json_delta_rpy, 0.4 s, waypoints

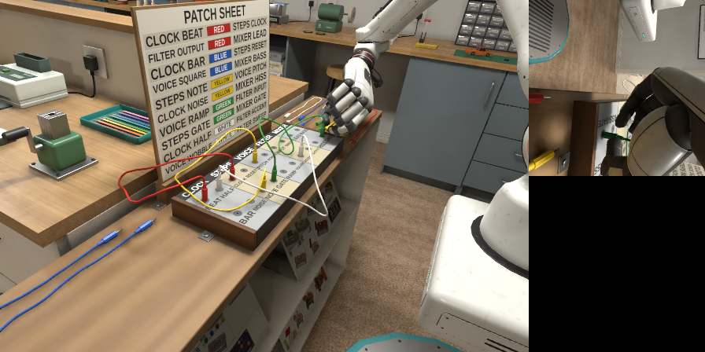R 506 -253 63, 51 48 -71, -70 72 -2, 7, tips 25 46 154, 25 87 156, 9 62 105, -14 57 94, -31 56 85. Base. Camera 234 579 421, 40 -76 -51, -87 -50 6

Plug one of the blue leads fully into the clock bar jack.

{"arm": {"position": {"x": -8.6, "y": 1.2, "z": 57.7}, "rotation": {"roll": -2.6, "pitch": -0.9, "yaw": -7.9}, "grip": 0.00, "thumb": {"thumb_x": 0.2, "thumb_y": -0.2, "thumb_z": -0.3}, "index": {"index_x": 0.2, "index_y": -1.7, "index_z": 0.8}, "middle": {"middle_x": -0.6, "middle_y": -0.2, "middle_z": 0.7}, "ring": {"ring_x": 0.3, "ring_y": -0.1, "ring_z": -0.2}, "little": {"little_x": 0.4, "little_y": -1.0, "little_z": -0.1}}}
